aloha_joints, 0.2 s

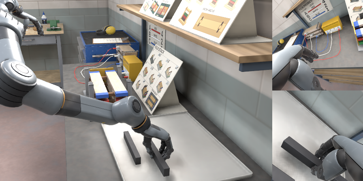R joints -43 66 6 105 30 -33 54, 356 -606 55, 0 -1 -100, 86 -52 0, 14, tips 17 34 123, 25 64 125, 6 64 124, -14 64 121. L joints -5 64 21 131 61 -86 27, 482 395 338, 0 0 -100, -100 0 0, 96, tips 17 13 122, 29 -106 123, 6 -107 125, -18 -107 121. Torso joints 775. Camera -331 -1139 625, 69 63 -36, 67 -74 0
[-0.090, 1.111, 0.374, 2.287, 1.064, -1.495, 0.465, 1.00, 0.017, 0.013, 0.122, 0.029, -0.106, 0.123, 0.006, -0.107, 0.125, -0.018, -0.107, 0.121, -0.742, 1.144, 0.113, 1.831, 0.524, -0.574, 0.938, 0.14, 0.017, 0.034, 0.123, 0.025, 0.064, 0.125, 0.006, 0.064, 0.124, -0.014, 0.064, 0.121, 0.775]

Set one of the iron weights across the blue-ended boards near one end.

[-0.094, 1.108, 0.375, 2.285, 1.063, -1.491, 0.460, 1.00, 0.017, 0.013, 0.122, 0.029, -0.106, 0.123, 0.006, -0.107, 0.125, -0.018, -0.107, 0.121, -0.833, 1.222, 0.215, 1.980, 0.563, -0.640, 0.966, 0.00, 0.022, 0.069, 0.104, 0.023, 0.041, 0.115, 0.006, 0.052, 0.119, -0.014, 0.058, 0.119, 0.776]
